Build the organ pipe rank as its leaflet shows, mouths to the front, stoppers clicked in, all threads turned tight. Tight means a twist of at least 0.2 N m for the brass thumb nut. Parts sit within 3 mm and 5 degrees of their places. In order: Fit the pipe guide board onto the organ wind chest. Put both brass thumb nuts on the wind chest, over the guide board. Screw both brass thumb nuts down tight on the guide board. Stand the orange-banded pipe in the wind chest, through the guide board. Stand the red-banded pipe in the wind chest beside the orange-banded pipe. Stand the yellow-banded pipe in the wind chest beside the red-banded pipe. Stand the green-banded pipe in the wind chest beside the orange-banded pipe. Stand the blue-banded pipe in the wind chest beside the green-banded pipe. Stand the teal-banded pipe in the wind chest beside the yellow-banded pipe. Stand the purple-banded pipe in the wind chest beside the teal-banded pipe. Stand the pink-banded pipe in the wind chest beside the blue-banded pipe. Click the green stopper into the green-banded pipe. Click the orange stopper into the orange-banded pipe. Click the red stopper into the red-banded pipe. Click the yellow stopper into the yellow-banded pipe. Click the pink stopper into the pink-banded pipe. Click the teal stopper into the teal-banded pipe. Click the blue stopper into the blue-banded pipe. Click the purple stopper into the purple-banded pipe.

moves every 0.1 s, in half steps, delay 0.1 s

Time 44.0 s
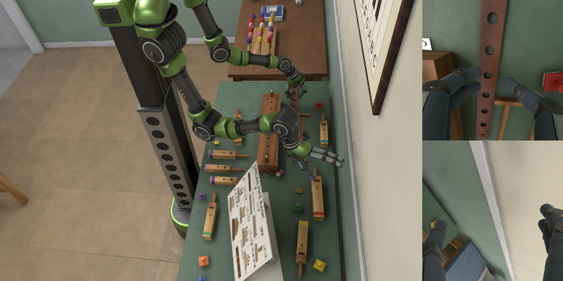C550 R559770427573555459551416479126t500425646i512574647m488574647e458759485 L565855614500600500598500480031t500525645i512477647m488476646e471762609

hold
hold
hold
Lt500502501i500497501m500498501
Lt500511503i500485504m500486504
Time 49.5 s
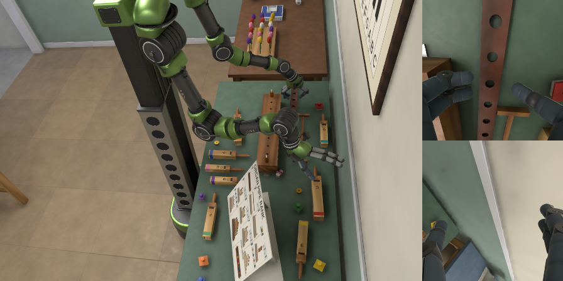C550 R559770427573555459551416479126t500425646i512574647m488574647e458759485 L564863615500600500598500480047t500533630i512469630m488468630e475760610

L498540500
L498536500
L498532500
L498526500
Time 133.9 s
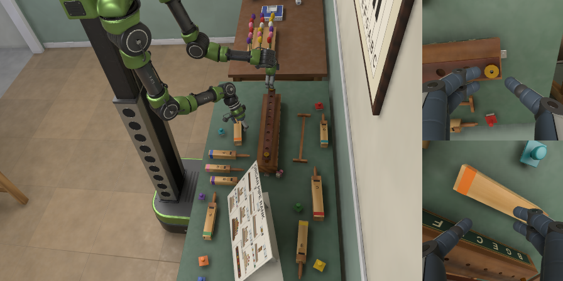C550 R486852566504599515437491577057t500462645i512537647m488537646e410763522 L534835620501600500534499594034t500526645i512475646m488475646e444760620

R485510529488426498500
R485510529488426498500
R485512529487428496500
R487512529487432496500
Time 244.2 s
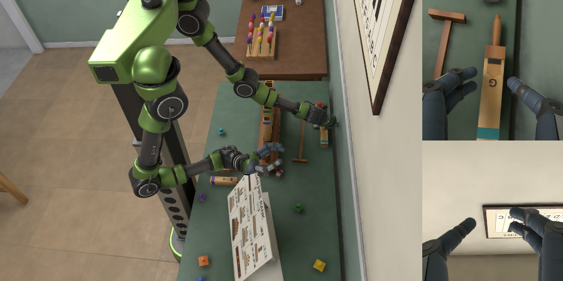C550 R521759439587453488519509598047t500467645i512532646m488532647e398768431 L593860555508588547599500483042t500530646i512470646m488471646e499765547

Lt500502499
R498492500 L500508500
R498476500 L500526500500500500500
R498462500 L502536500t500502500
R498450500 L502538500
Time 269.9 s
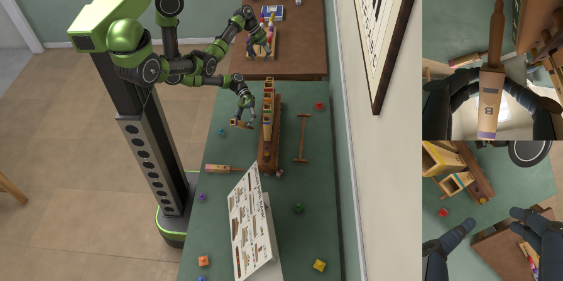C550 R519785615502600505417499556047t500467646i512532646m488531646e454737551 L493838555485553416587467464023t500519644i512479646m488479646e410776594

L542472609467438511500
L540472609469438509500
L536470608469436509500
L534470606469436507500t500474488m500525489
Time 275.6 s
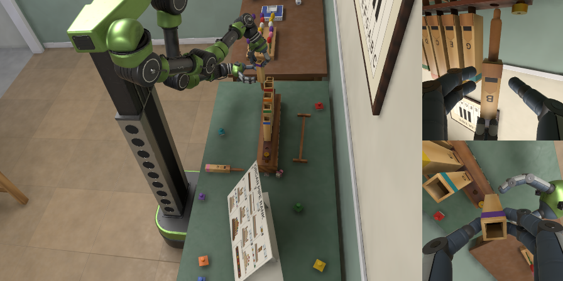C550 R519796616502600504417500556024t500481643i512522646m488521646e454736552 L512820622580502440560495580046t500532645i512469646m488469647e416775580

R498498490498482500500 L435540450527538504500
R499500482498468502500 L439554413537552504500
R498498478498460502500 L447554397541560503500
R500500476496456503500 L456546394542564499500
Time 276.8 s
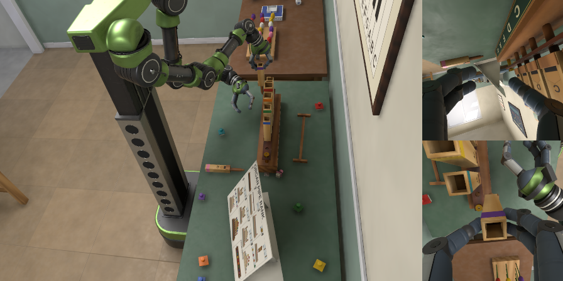C550 R520797610498600500401498516024t500481643i512522646m488521646e452746544 L493839579504550413593467486046t500532645i512469646m488469647e413775585

L475526397534564484500
Rt500526488i500475490m500476490 L469524396534562484500
L465524396534558482500
L461520399533554478500
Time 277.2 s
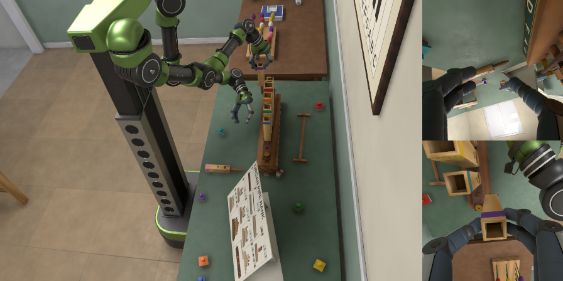C550 R520797610498600500401498516024t500481643i512521646m488521646e452746544 L488844563479567428578467447046t500532645i512469646m488469647e411775591

L457518402533550476500
L454516404532548474500
L452516407530546473500
L451516409528546473500
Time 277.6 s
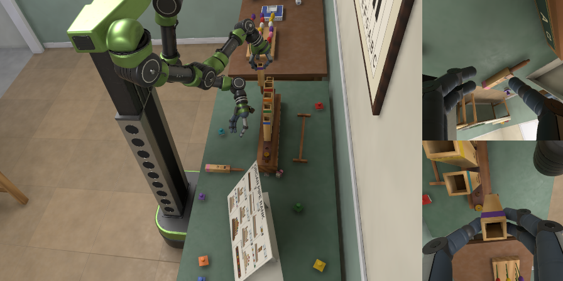C550 R519796610498600500401498516024t500481643i512521646m488521646e452746544 L481848547470582451554472421046t500532645i512469646m488469647e409775598

L451516411526546473500
L449516409526544471500
L447516409523544470500
L442516408523544468500
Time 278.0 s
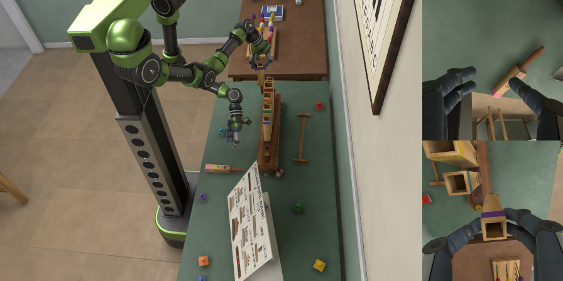C550 R520797610498600500401498516024t500481643i512521646m488521646e452746544 L473852533474593473527480406046t500532645i512469646m488469647e412775605

L440516408521544468500
L441518412521542468500
L444518418519540468500
L450518429516536471500
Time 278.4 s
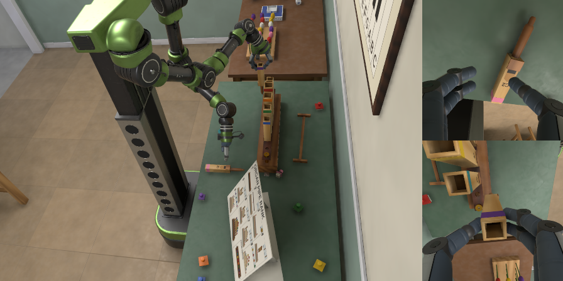C550 R520796610498600500401498516024t500481643i512521646m488521646e452746544 L464855519487599491500491400046t500532645i512469646m488469647e419776607

L458516442512528476500
L471512462508518485500
hold
hold
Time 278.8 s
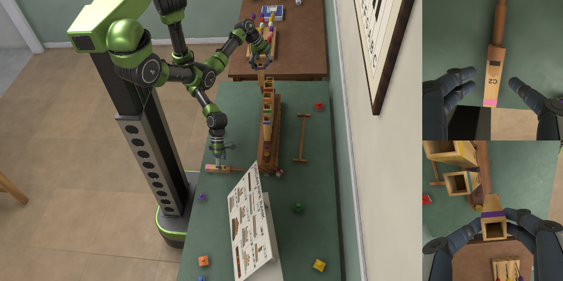C550 R520796610498600500401498516024t500481643i512521646m488521646e452746544 L458858511500600500483500401046t500532645i512469646m488469647e425777602

hold
hold
R523502492502498502500
R549506488502496502500
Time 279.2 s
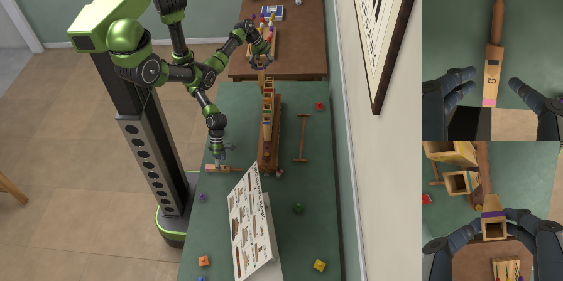C550 R520797610498600500401498516024t500481643i512521646m488521646e452746544 L458858511500600500483500401046t500532645i512469646m488469647e425777602

R564508483
R558510484
R541510489
R523512492t500526489m500475489
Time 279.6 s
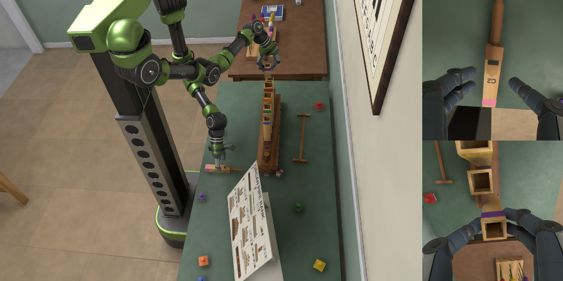C550 R529798608496600501401496515024t500481643i512521646m488521646e457742544 L458858511500600500483500401046t500532645i512469646m488469647e425777602

R510512496
R502516498
R500516498
R500516498
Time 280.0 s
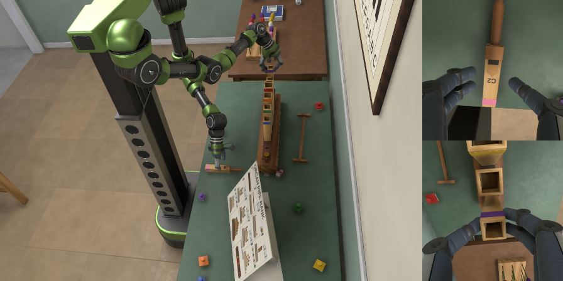C550 R532801608497600501401497515024t500480644i512521646m488521645e459740545 L458858511500600500483500401046t500532645i512469646m488469647e425777602

hold
R498504498
hold
hold
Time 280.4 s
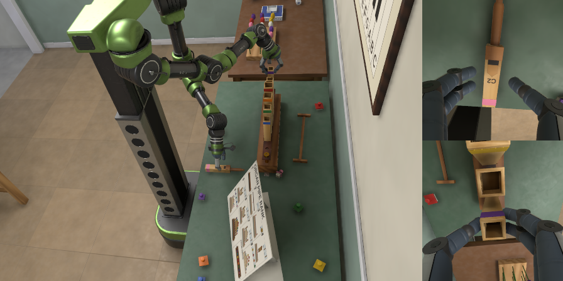C550 R532803608497600501401497515024t500480644i512521646m488521645e460739545 L458858511500600500483500401046t500532645i512469646m488469647e425777602

hold
R499498494
hold
R501500492
hold
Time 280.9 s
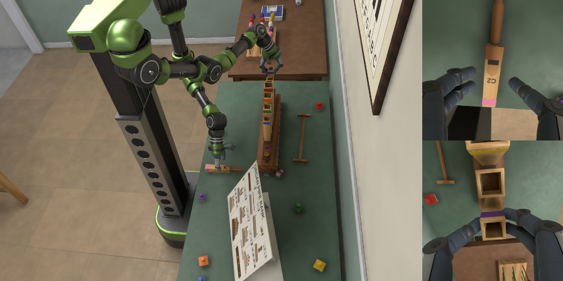C550 R532803607497600501401497515024t500480644i512521646m488521645e459740544 L458858511500600500483500401046t500532645i512469646m488469647e425777602

R497504496
R498506498
R496508499
R498506498
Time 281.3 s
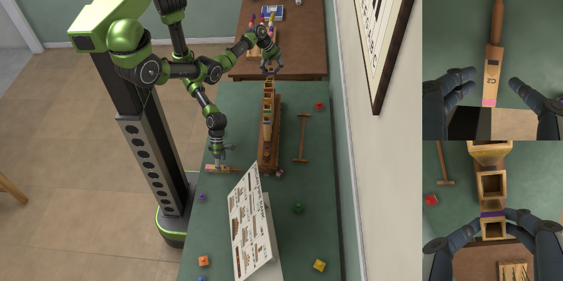C550 R532804607497600501401497515024t500480644i512521646m488521645e459740544 L458858511500600500483500401046t500532645i512469646m488469647e425777602

R498504498
hold
hold
hold
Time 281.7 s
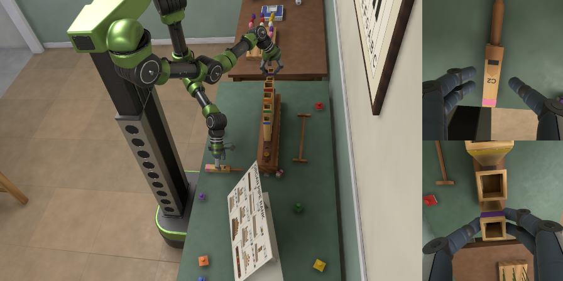C550 R532805607497600501401497515024t500480644i512521646m488521645e460740544 L458858511500600500483500401046t500532645i512469646m488469647e425777602

hold
R498510498
R498524498
R498534498
R496534499
R496528499
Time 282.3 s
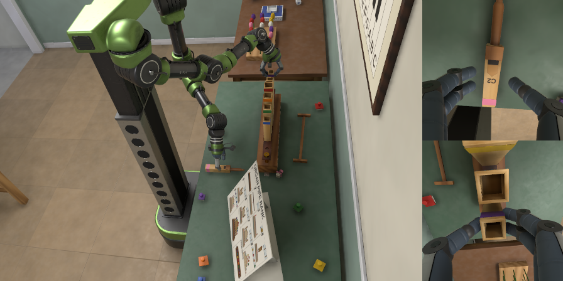C550 R532808607497600501401497515024t500480644i512521646m488521645e460739545 L458858511500600500483500401046t500532645i512469646m488469647e425777602

R495524497
R498520498
R498516498
R498510498
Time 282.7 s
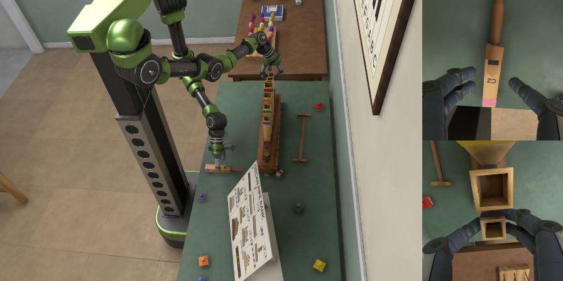C550 R532813607497600501401497515024t500480644i512521646m488521645e461737546 L458858511500600500483500401046t500532645i512469646m488469647e425777602

hold
hold
hold
L498518500
Rt500520492i500481493m500481493 L498534500
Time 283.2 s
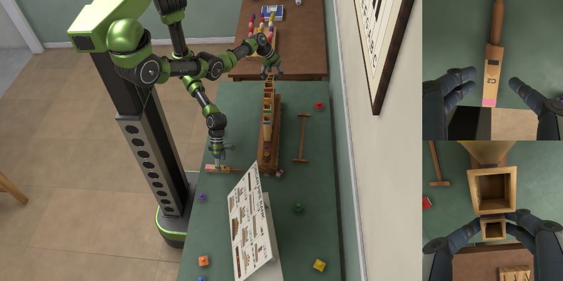C550 R532815607497600501401497515024t500480644i512521646m488521645e461736546 L458858511500600500483500401046t500532645i512469646m488469647e425777602

Rt500507498i500493498m500493498 L498546500
Rt500499500i500501500m500501500 L498544500
Rt500498500i500502500m500502500 L498536500
Rt500497500i500503500m500503500 L498530498t500496500i500504500m500505500
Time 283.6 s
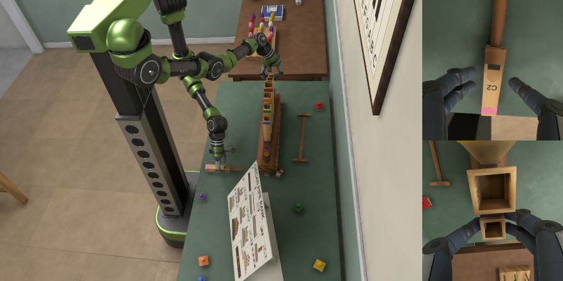C550 R532815607497600501401497515027t500478644i512522646m488522646e461736546 L458865511500600500483500401046t500532645i512469646m488469647e426777600

Rt500497500i500504500m500504500 L498522498t500488500i500512500m500512500
Rt500492500i500506500m500506500 L498516498t500488500m500513500
Rt500493501m500505501 Lt500497499i500502499m500503499
Rm500504501 Lt500487495i500510497m500511496
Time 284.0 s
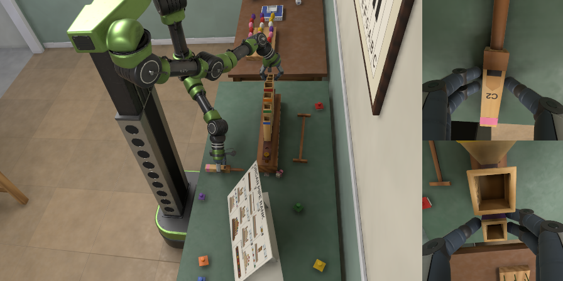C550 R532815607497600501401497515035t500474645i512526646m488526646e461736546 L458869511500600500483500401028t500523646i512477647m488478647e427777599

R498492498 Lt500476489i500518493m500519492
R498484498 Lt500469485i500525491m500525490
R500472498 Lt500472486m500525490
R499460496
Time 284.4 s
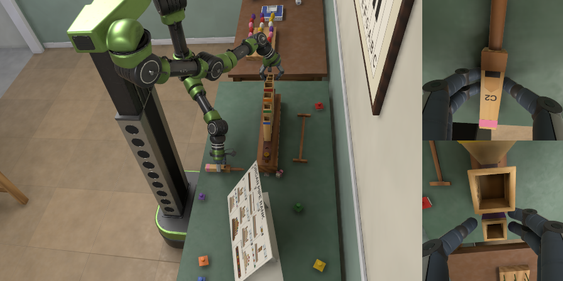C550 R532814607497600501401497515043t500469645i512529646m488529647e461737546 L458869511500600500483500401022t500519644i512480645m488480646e427777599

R499448496 Li500524490
R497436494500502502500t500499500i500502501m500502500
R489418480498506502500 L498494498
R479404459498510502500m500501500 L498486498
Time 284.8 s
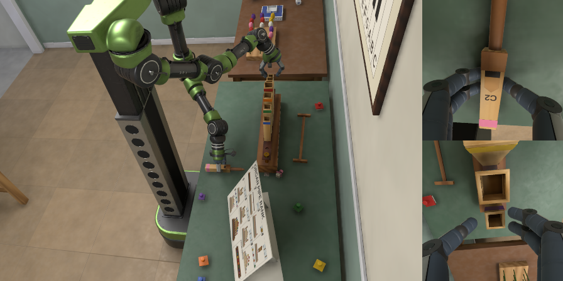C550 R532806607497600501401497515043t500469645i512530646m488530647e460739544 L458869511500600500483500401022t500519644i512480646m488480646e427777599

R474404427498512500500t500499500 L498476498
R476412401498512498500 L498468498
R478424378498514498500 L498474498
R480434365497514496500
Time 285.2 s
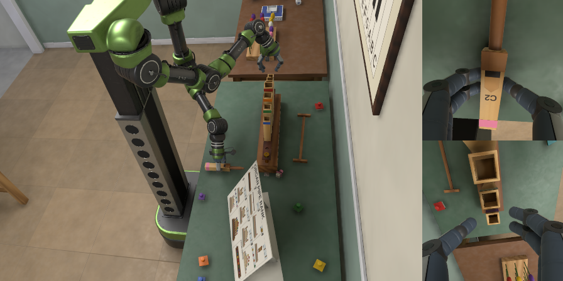C550 R529789595497600501402497522046t500468645i512531647m488531647e455751535 L458865511500600500483500401022t500519644i512480646m488480646e426777600

R479448358497516496500
R476460354496516499500 L502496498502504498500
R471476351496516499500 L512486496504522489500
R471488349498516498500 L521474494507542479500
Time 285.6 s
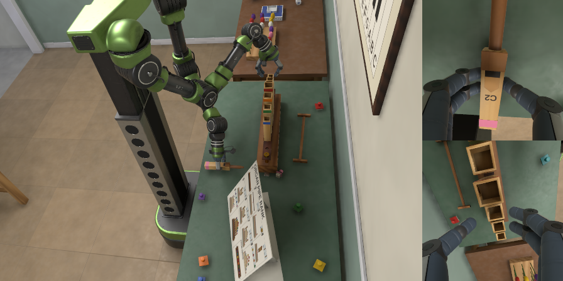C550 R526781574499600500404499529046t500468645i512531647m488531647e451759526 L458864511500600500483500401022t500519644i512480646m488480646e426777601

R469498349498516498500 L531466493511556470500
R469502349498516498500 L533464493513562466500
R471504349498518498500 L535464492515562465500
R471504349498518498500 L536466494515562465500
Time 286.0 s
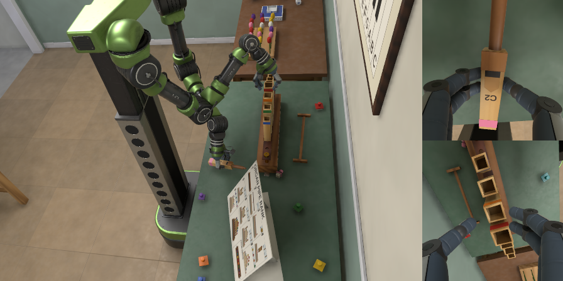C550 R522780549500600500407501538046t500468645i512531647m488531647e444767513 L463859510515599503457509410022t500519644i512480646m488480646e427777599

R471504349497518496500 L536468494517562465500
R469504351497518496500 L536468496517562465500
R469506351497520494500 L534468494518560463500
R470508353497520494500 L534466494520560462500
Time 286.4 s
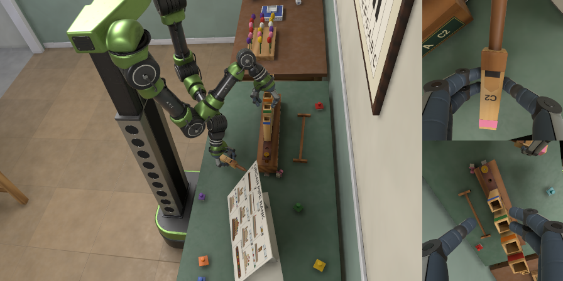C550 R517781521502600499413503548046t500468645i512531647m488531647e434774498 L471853509539592501429530436022t500519644i512480646m488480646e428777597

R469510363497518496500 L534466494522558462500
R467514376497518496500 L534466496524558462500
R469518400498516498500 L534466496524556462500
R471522422498512500500 L532466499526554461500
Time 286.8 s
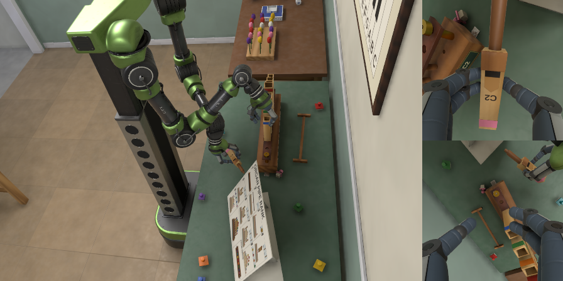C550 R512783498505600498418505558046t500468645i512531647m488531647e424776491 L477847508558582495422553468022t500519644i512480646m488480646e428777596

R480516455498508500500 L532466499528554461500
R489508480 L532466499530552459500
L532466495532552458500
L533466493531550456500
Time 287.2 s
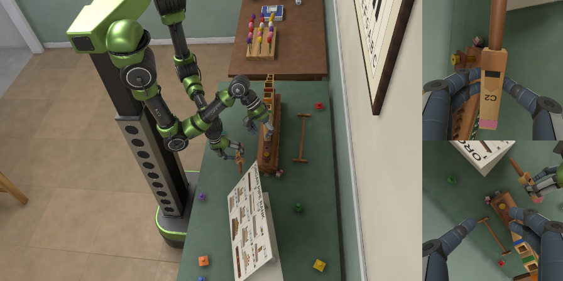C550 R509785490505600498421505561046t500468645i512531647m488531647e421777490 L483842507571570488429571498022t500519644i512480646m488480646e428777595

L533466491533548456500
L533466489535544456500
L532464485537542455500
L534466482539540453500
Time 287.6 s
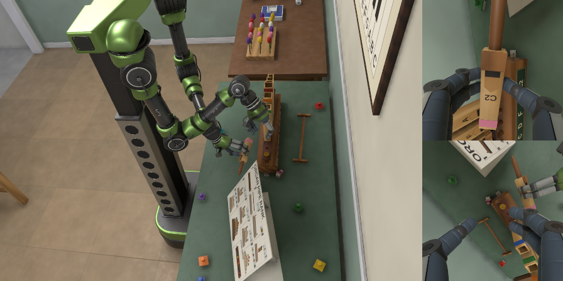C550 R509785490505600497421505562046t500468645i512531647m488531647e421777490 L489836506581554477453583530022t500519644i512480646m488480646e428777595

L534466482539540451500t500474487i500525489
L533466480539538451500
L531466481541536451500
L531466481541534451500
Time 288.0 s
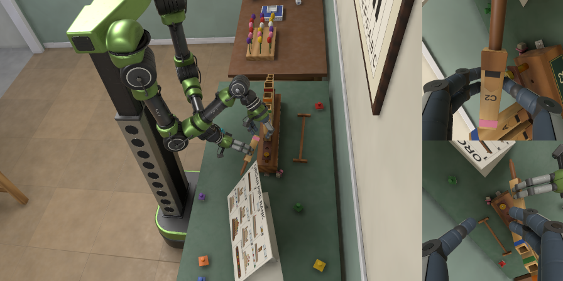C550 R509785490505600497421505562046t500468645i512531647m488531647e421777490 L496829502587535466491580559021t500519644i512480646m488480646e429777592

L529468481540532449500
L529468479540532449500
L527470479542530446500
L527470477542528446500
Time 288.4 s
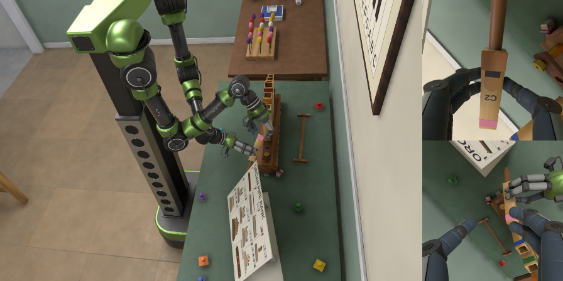C550 R509785490505600497421505562046t500468645i512531647m488531647e421777490 L501824498588520457521565573021t500519644i512480646m488480646e429777590

L527470477542526446500
L527468477542526446500
L523470480540524449500
L519472481535520452500
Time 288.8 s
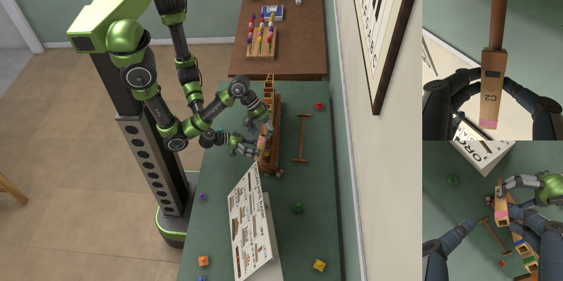C550 R509785490505600497421505562046t500468645i512531647m488531647e421777490 L506819494584506446550534580021t500519644i512480646m488480646e430777587

L516474485530516459500
L512478488523512468500
L507484493515508479500
L502492498
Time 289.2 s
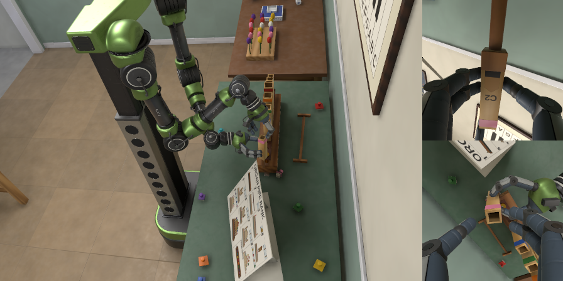C550 R509785490505600497421505562046t500468645i512531647m488531647e421777490 L509815491578497437563505577021t500519644i512480646m488480646e431776586

hold
hold
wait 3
R500500502 L498498502
L499498504
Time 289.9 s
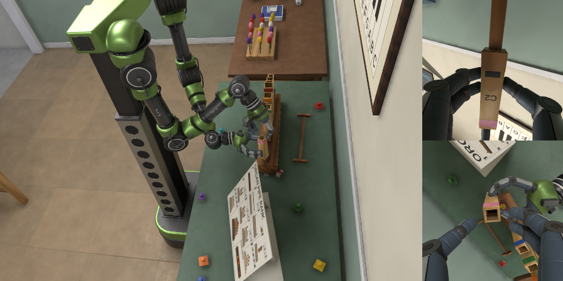C550 R509785490505600497421505562046t500468645i512531647m488531647e421777490 L509814490576495436564499576021t500519644i512480646m488480646e432776585

hold
R498498502
hold
hold
R498516502
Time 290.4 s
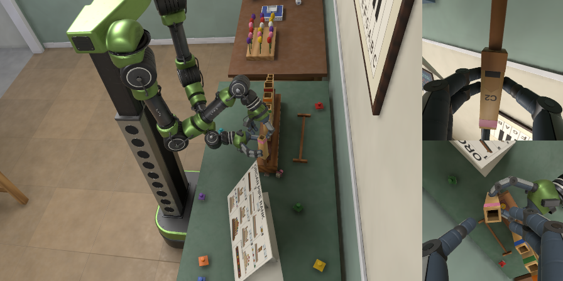C550 R509785490505600497421505562046t500468645i512531647m488531647e421777490 L510814491576495436564500576021t500519644i512480646m488480646e432777586

R500534502498500500500
R500544502
R500542502
R500536500498500500500 Lt500474488i500526488
